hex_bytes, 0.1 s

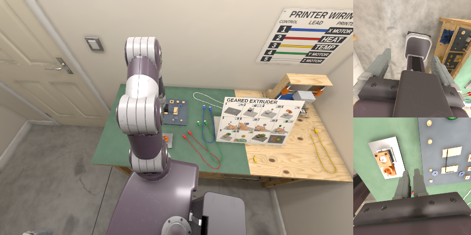R -89 718 446, 0 100 0, 7 0 100, 12. L -466 644 -131, 0 100 0, 18 0 98, 94. Base. Head -79 58. Camera 1717, 0 85 53, 100 0 0

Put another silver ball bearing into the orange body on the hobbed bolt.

76B8C48298047FD61ADE8800800800800800800000800800800800800
